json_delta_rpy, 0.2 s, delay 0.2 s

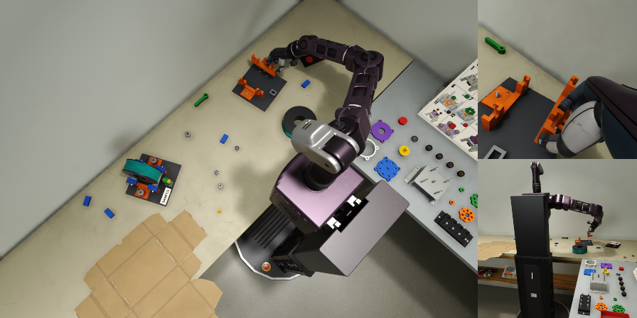R 492 -377 107, -5 30 -95, 98 18 0, 17, tips 15 19 104, 12 59 105, 6 38 53, -8 36 47, -18 35 43. Base. Camera 45 253 1305, 21 -20 -96, -70 -71 -1

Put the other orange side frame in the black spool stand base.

{"arm": {"position": {"x": 2.2, "y": 3.4, "z": -9.6}, "grip": 0.02}}
